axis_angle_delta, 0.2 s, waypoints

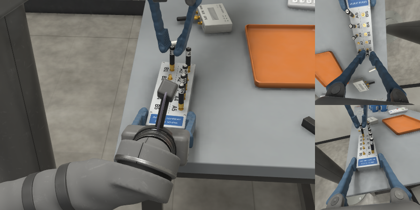R 404 -22 24, -28 86 -42, 95 31 0, 69. L 348 122 83, 0 0 -100, -100 -3 0, 13. Camera 694 -627 604, -35 69 -63, 90 45 -1

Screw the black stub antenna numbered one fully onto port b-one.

right gripper: 5.9
left position: 0.0 0.0 0.0; rotation: -0.01 0.00 -1.00 0.5; gripper: 0.0
